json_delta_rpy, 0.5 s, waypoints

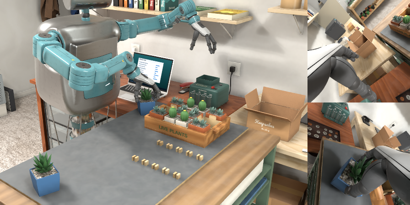R 375 65 78, 0 0 -100, 63 78 0, 69, tips 15 5 125, 21 88 126, 4 88 125. L 468 400 264, 0 0 -100, -100 0 0, 96, tips 15 12 123, 21 -106 124, 4 -106 125. Base. Camera 1351 -1189 695, -55 75 -37, 80 60 1

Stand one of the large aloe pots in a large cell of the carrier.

{"right": {"position": {"x": 0.6, "y": 0.2, "z": 17.8}, "grip": 0.55, "thumb": {"thumb_x": 0.8, "thumb_y": 12.8, "thumb_z": 0.0}, "index": {"index_x": -0.4, "index_y": -9.2, "index_z": 0.0}, "middle": {"middle_x": -0.1, "middle_y": -6.2, "middle_z": 0.0}}, "left": {"position": {"x": -0.1, "y": 0.0, "z": 0.0}}}
